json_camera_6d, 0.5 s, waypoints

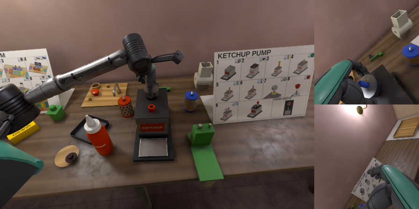R 383 -172 59, -57 -23 79, 82 -21 53, 96, tips 15 -12 123, 21 106 124, 4 106 125, -13 107 122, -28 104 102. L -23 -59 549, 4 71 70, -2 70 -71, 56, tips 15 -10 124, 24 -81 125, 6 -81 125, -10 -40 66, -22 -39 60. Base. Head 22 39. Camera 519, -4 -71 -70
{"right": {"position": [0.383, -0.172, 0.059], "rotation": [-0.046, -0.950, -0.308, 0.818, -0.213, 0.534], "gripper": 0.096, "thumb": [0.015, -0.012, 0.123], "index": [0.021, 0.106, 0.124], "middle": [0.004, 0.106, 0.125], "ring": [-0.013, 0.107, 0.122], "little": [-0.028, 0.104, 0.102]}, "left": {"position": [-0.023, -0.059, 0.549], "rotation": [0.999, -0.014, -0.048, -0.025, 0.700, -0.714], "gripper": 0.056, "thumb": [0.015, -0.010, 0.124], "index": [0.024, -0.081, 0.125], "middle": [0.006, -0.081, 0.125], "ring": [-0.010, -0.040, 0.066], "little": [-0.022, -0.039, 0.060]}, "base": [0.000, 0.000, 0.000], "head": [0.386, 0.682]}

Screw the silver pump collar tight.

{"right": {"position": [0.383, -0.172, 0.059], "rotation": [-0.046, -0.950, -0.308, 0.818, -0.213, 0.534], "gripper": 0.096, "thumb": [0.015, -0.012, 0.123], "index": [0.021, 0.106, 0.124], "middle": [0.004, 0.106, 0.125], "ring": [-0.013, 0.107, 0.122], "little": [-0.028, 0.104, 0.102]}, "left": {"position": [-0.023, -0.058, 0.549], "rotation": [0.795, 0.403, -0.454, -0.606, 0.570, -0.554], "gripper": 0.036, "thumb": [0.017, -0.034, 0.120], "index": [0.023, -0.071, 0.124], "middle": [0.007, -0.072, 0.123], "ring": [-0.010, -0.040, 0.063], "little": [-0.021, -0.039, 0.057]}, "base": [0.000, 0.000, 0.000], "head": [0.386, 0.681]}
